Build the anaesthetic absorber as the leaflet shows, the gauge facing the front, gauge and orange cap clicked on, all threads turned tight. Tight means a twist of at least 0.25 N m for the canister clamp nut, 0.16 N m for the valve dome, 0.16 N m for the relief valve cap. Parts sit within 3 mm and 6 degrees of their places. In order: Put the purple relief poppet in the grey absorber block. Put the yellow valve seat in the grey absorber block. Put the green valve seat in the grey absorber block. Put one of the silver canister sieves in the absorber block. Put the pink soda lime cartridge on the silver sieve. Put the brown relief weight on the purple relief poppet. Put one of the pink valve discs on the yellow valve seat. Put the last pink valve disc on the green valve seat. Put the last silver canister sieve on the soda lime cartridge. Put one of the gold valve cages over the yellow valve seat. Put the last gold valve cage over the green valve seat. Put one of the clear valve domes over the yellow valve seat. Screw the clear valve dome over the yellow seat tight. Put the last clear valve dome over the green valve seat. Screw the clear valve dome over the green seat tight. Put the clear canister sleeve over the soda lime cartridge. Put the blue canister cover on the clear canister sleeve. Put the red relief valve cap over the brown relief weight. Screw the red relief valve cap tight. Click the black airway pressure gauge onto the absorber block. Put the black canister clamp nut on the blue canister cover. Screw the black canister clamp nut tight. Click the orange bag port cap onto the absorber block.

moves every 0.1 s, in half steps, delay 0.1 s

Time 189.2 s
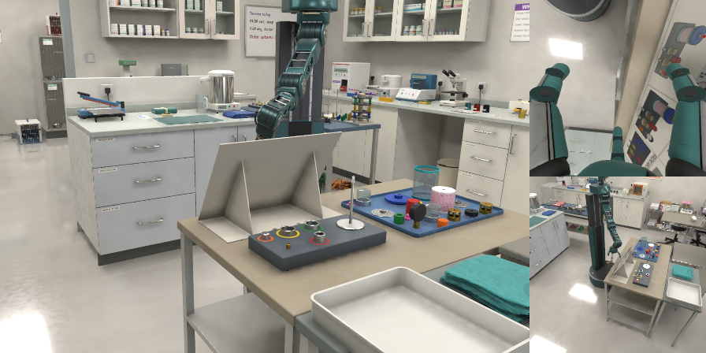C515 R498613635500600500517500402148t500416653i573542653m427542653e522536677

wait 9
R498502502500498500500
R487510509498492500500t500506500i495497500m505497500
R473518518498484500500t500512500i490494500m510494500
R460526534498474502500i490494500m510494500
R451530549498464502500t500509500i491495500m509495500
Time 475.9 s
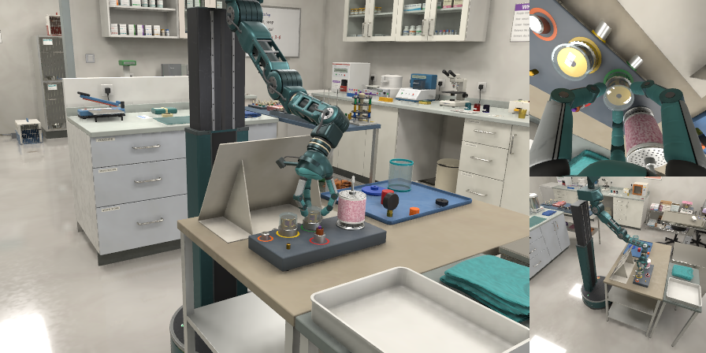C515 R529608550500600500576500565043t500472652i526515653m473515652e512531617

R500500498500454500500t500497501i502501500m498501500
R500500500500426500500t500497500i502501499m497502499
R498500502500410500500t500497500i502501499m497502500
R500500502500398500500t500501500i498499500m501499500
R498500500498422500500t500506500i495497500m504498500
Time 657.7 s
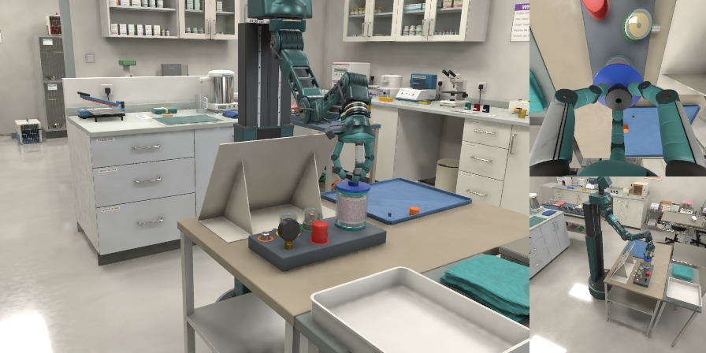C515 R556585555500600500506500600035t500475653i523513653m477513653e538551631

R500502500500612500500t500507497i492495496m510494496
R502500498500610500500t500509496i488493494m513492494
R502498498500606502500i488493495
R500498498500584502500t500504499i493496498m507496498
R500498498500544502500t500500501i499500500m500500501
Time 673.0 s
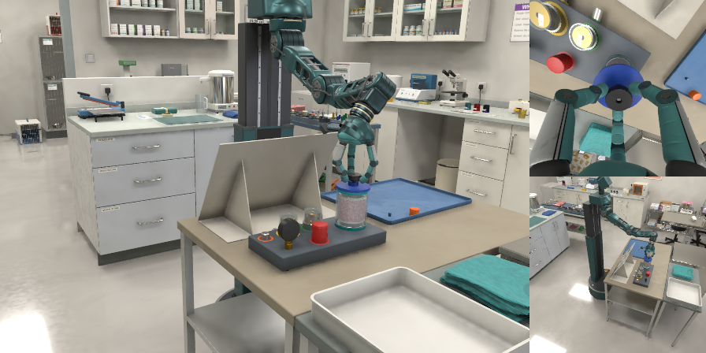C515 R556586555500600500585500552036t500475652i524514654m477513653e547534624

R500502500500398500500t500497500i502501500m497502500
R498500500500390500500t500496500i503502499
R496500500500388500500t500496500
R496500500500402500500t500505500i499499499m504498500
R498500500500442498500t500505500i499500500
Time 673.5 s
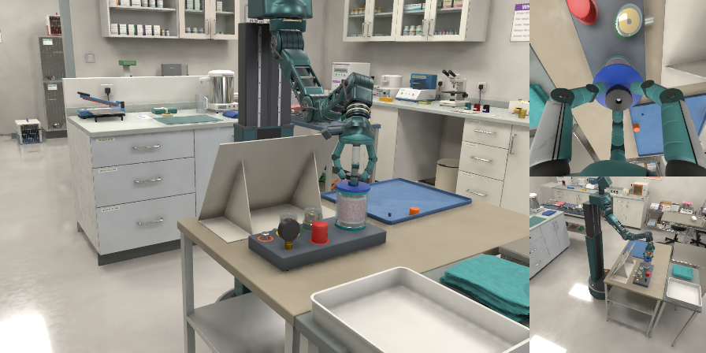C515 R556586555499600500507500600044t500470652i527515652m474515653e540550631

R500500500500494498500t500505500i500500501m505497500
R500502502500552500500t500505500i501500500m500500499
R500500502500594500500t500503499i496498499m505497498
R500500500500610500500t500506497i491495496m509495496
R498500500502612502500t500509495i488493495m512493495
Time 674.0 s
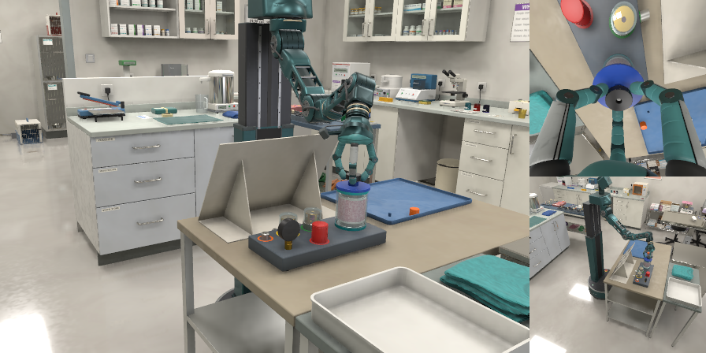C515 R556586555501600500536500593036t500475653i525514652m477513652e540550631

R500500502500608502500t500508496i491495496
R500498500500598502500t500506498i494496498m508496497
R500498500500562502500t500502500i498499500m502499500
R502498500500516502500t500499500i501500500m499500500
R502498500500464500500t500498500i501501500m499501500
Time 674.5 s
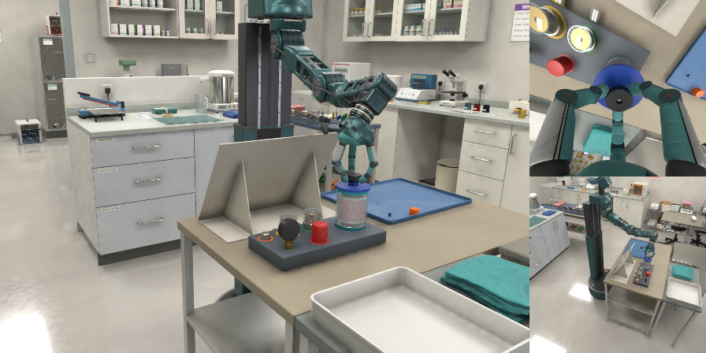C515 R556586555500600500590500543034t500476652i523514652m478513652e547533623

R502500500500426498500t500498500i502501500m498501500
R500500502500404498500t500498500i502501500m497502500
R500500502500394500500t500498500
R498500500498390500500i500500499
R498500500498388500500i501500501
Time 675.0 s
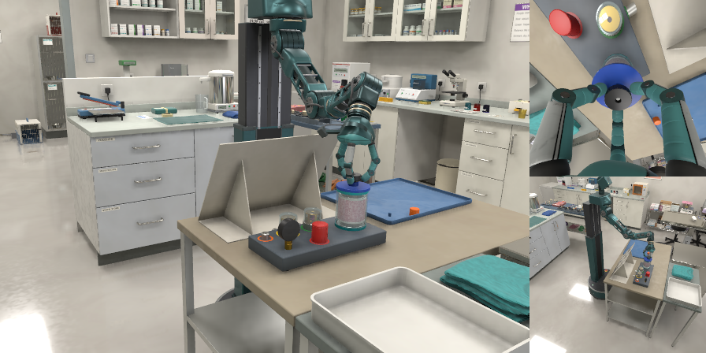C515 R557586555500600501538500593041t500472652i526515652m475514652e543547630

R498500500500416500500t500505500i496498501m504498501
R498500498500462500500i492495501m508495500
R498502498500520500500i494497500m504498500
R498502500500572500500t500500501i498499500m500500499
R500502500500604500500t500503499i496498498m506497498
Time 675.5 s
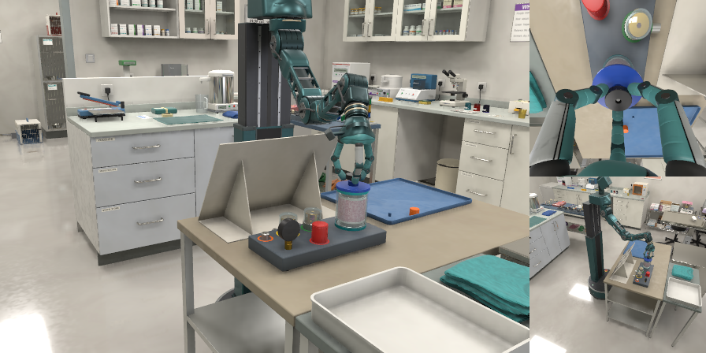C515 R556586555500600500498500600035t500476653i522513653m476514653e538552631

R500502498500612500500t500507497i492496496m510494496
R500500500500610500500t500511495i489494495m513493495
R500500500500606502500
R500498500500584502500t500505498i494496498m506496498
R500498500500544502500t500500501i499500500m501500500
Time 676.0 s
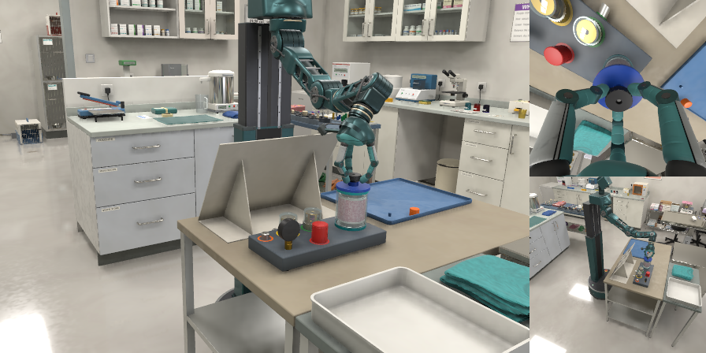C515 R556586555500600500586500552033t500476652i522513652m478513652e546538626

R500498500500496500500t500498500i501501500m499501500
R500500500500448500500t500498500i501501500m498501500
R502500500500416498500t500498500i502501500m498501500
R500500500500400500500t500497500i502501500m497502500
R500500500498392500500t500495500i503502499m497502500
